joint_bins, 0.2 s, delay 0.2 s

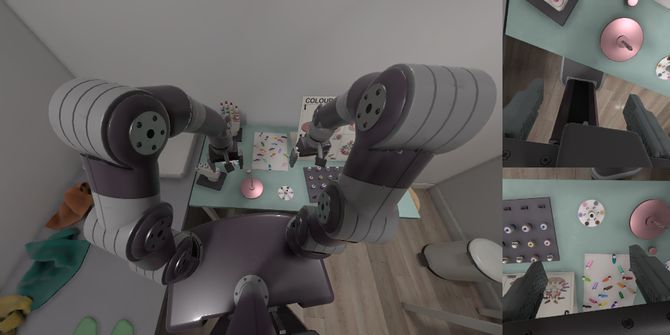R joints 16 0 14 127 0 39 -16, 317 -262 327, 0 0 -100, 0 100 0, 94. L joints -28 13 9 119 0 39 28, 346 35 310, 0 0 -100, 0 -100 0, 94. Torso joints 908. Base. Camera 4 -10 871, 50 -7 -86, -14 -99 0

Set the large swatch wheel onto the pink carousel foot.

128 128 128 128 128 128 128 255 128 128 128 128 128 128 128 255 128 140 87 151
